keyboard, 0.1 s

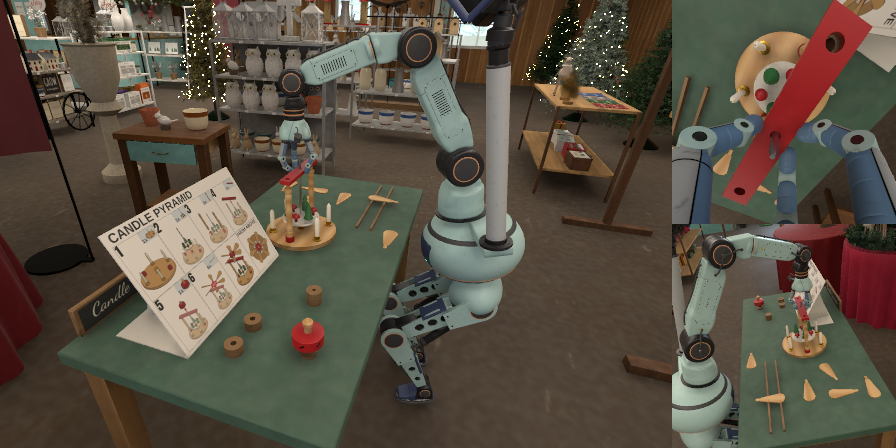R -111 393 1101, 3 100 -2, -95 4 32, 30, tips 0 -31 147, 16 12 144, -14 12 144. Base. Camera 624, 1 47 88, 100 -2 0

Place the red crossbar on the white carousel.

> f2 x14 middle -1 -1 0
